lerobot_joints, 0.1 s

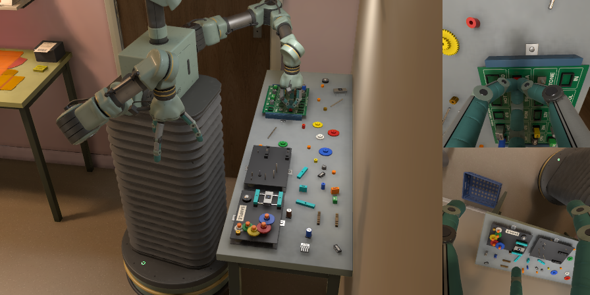R joints 170 77 -131 113 -134 164 53, 283 -446 320, 0 0 -100, 0 100 0, 142, tips 0 -82 147, 71 41 147, -71 41 147. L joints 99 55 -107 116 -118 93 -108, 437 273 53, 2 -1 -100, -77 -63 -1, 0, tips 0 8 148, 5 -2 146, -6 -2 146. Torso joints 343. Base. Camera 905 -1489 1164, -33 74 -59, 92 38 -4
{"right_j1.pos": 169.6, "right_j2.pos": 77.3, "right_j3.pos": -131.1, "right_j4.pos": 113.3, "right_j5.pos": -134.4, "right_j6.pos": 163.9, "right_j7.pos": 53.4, "right_grip.pos": 100, "right_thumb_x.pos": 0.0, "right_thumb_y.pos": -81.9, "right_thumb_z.pos": 146.7, "right_index_x.pos": 70.7, "right_index_y.pos": 40.8, "right_index_z.pos": 146.7, "right_middle_x.pos": -70.7, "right_middle_y.pos": 40.8, "right_middle_z.pos": 146.7, "left_j1.pos": 98.7, "left_j2.pos": 54.8, "left_j3.pos": -107.3, "left_j4.pos": 116.0, "left_j5.pos": -118.3, "left_j6.pos": 93.1, "left_j7.pos": -108.0, "left_grip.pos": 0, "left_thumb_x.pos": 0.0, "left_thumb_y.pos": 8.3, "left_thumb_z.pos": 147.8, "left_index_x.pos": 5.2, "left_index_y.pos": -1.7, "left_index_z.pos": 146.3, "left_middle_x.pos": -6.3, "left_middle_y.pos": -1.8, "left_middle_z.pos": 146.0, "t1.pos": 342.9, "forward.pos": 0.0, "left.pos": 0.0, "turn_left.pos": 0.0}

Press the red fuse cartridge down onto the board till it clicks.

{"right_j1.pos": 168.3, "right_j2.pos": 76.8, "right_j3.pos": -130.0, "right_j4.pos": 113.0, "right_j5.pos": -133.8, "right_j6.pos": 163.3, "right_j7.pos": 54.1, "right_grip.pos": 100, "right_thumb_x.pos": 0.0, "right_thumb_y.pos": -81.8, "right_thumb_z.pos": 146.7, "right_index_x.pos": 70.7, "right_index_y.pos": 40.8, "right_index_z.pos": 146.8, "right_middle_x.pos": -70.7, "right_middle_y.pos": 40.8, "right_middle_z.pos": 146.8, "left_j1.pos": 96.7, "left_j2.pos": 54.5, "left_j3.pos": -108.1, "left_j4.pos": 114.9, "left_j5.pos": -118.8, "left_j6.pos": 91.5, "left_j7.pos": -108.0, "left_grip.pos": 0, "left_thumb_x.pos": 0.0, "left_thumb_y.pos": -1.0, "left_thumb_z.pos": 143.7, "left_index_x.pos": -3.2, "left_index_y.pos": 1.9, "left_index_z.pos": 142.6, "left_middle_x.pos": 2.7, "left_middle_y.pos": 0.9, "left_middle_z.pos": 142.1, "t1.pos": 342.1, "forward.pos": 0.0, "left.pos": 0.0, "turn_left.pos": 0.0}
